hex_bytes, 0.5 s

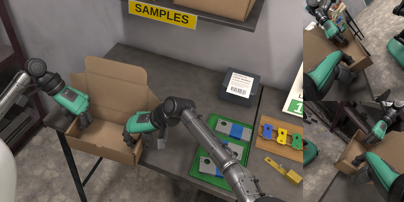R -18 671 472, 1 100 4, -95 0 31, 18, tips 14 28 124, 23 61 124, 7 62 124, -10 43 53, -22 42 51. L -207 665 536, 0 100 2, -95 0 31, 5, tips 14 -36 123, 22 -56 124, 6 -56 124, -10 -44 55, -22 -42 51. Base. Camera 1549, 2 71 70, 100 -3 0

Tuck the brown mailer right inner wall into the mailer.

7C08826CA8077847EAF738008008008008008008008008008008008008008008007DC7E27907F87C681BFFF8008008008008008008008008008008008008008008007FC7FC7FF
